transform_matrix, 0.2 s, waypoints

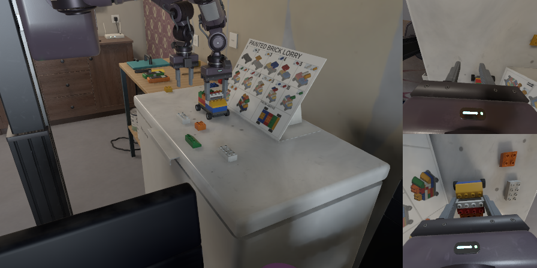R 538 -63 84, 0 0 -100, -100 0 0, 63. L 480 107 96, 0 0 -100, 100 -2 0, 44. Base. Camera 6 -997 475, 40 79 -46, 89 -45 0
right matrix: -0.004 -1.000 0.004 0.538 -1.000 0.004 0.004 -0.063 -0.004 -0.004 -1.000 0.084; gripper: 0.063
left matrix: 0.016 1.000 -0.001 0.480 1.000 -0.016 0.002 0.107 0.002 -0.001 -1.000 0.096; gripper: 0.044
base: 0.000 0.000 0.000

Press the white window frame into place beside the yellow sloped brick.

right matrix: -0.003 -1.000 0.001 0.538 -1.000 0.003 0.003 -0.065 -0.003 -0.001 -1.000 0.074; gripper: 0.051
left matrix: 0.016 1.000 -0.003 0.481 1.000 -0.016 0.003 0.106 0.002 -0.003 -1.000 0.096
